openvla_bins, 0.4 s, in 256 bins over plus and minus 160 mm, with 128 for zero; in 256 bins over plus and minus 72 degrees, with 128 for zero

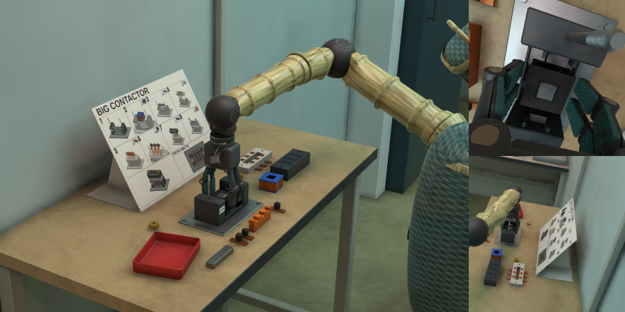R -33 102 1960, -1 92 40, -86 -21 46, 69. Camera 937, 1 -92 -40

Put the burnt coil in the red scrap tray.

128 127 128 128 128 128 93
